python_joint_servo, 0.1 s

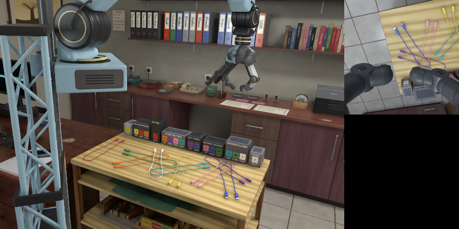R joints 32 37 41 116 -37 41 -88, 644 3 1315, 0 0 -100, -50 87 0, 21, tips 0 -23 158, 30 123 159, 0 21 160, -30 123 159. Torso joints 899. Base. Camera 21 -985 1565, 32 90 -31, 95 -32 4
arm.servo_j([0.558, 0.642, 0.711, 2.019, -0.644, 0.717, -1.529])
arm.gripper.move(0.021)
arm.move_thumb(0.000, -0.023, 0.158)
arm.move_index(0.030, 0.123, 0.159)
arm.move_middle(0.000, 0.021, 0.160)
arm.move_ring(-0.030, 0.123, 0.159)
torso.move(0.899)
base.move(0.000, 0.000, 0.000)

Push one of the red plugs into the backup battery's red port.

arm.servo_j([0.565, 0.639, 0.712, 2.025, -0.644, 0.712, -1.534])
arm.gripper.move(0.020)
arm.move_index(0.030, 0.125, 0.157)
arm.move_middle(0.000, 0.020, 0.160)
arm.move_ring(-0.030, 0.125, 0.157)
base.move(0.010, 0.000, 0.019)
